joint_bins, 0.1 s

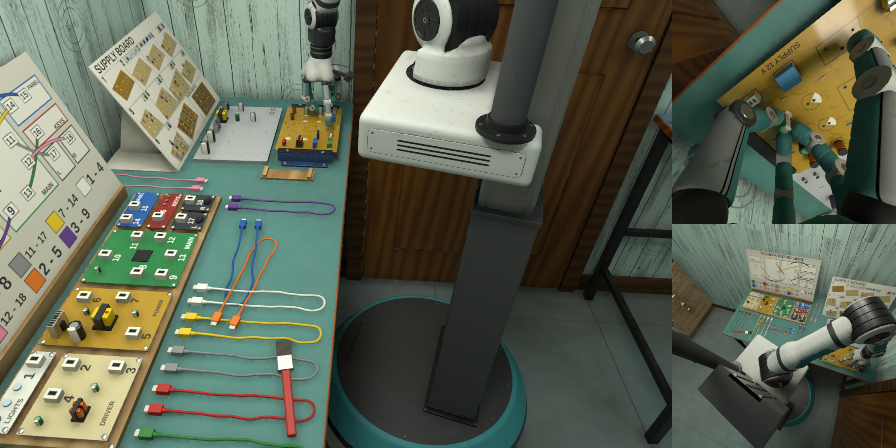R joints 42 45 109 3 26 -60, 428 -322 832, 1 2 -100, 96 26 2, 14, tips 0 -14 145, 90 -29 145, 9 12 146, -9 12 145, -97 -32 142. Torso joints 742. Base. Camera -31 914 1461, 24 -74 -62, -95 -32 1

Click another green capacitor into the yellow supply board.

128 125 129 128 130 128 25 128 128 128 132 127 126 128 128 128 128 128 128 126 127 127 128 128 128 128
